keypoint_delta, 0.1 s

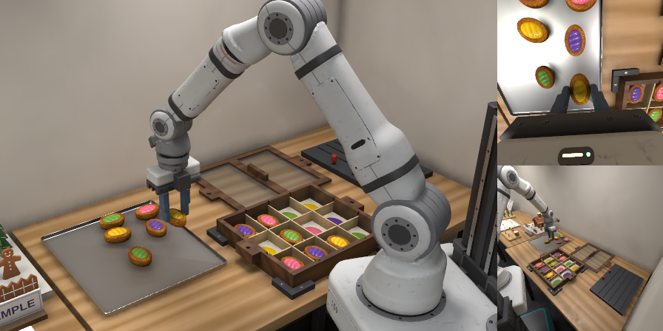R -155 771 1258, 0 100 0, 79 0 62, 39. Base. Camera 869, 1 46 89, 100 -1 0

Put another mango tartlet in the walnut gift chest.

R553501495505499501498499496 B500500500
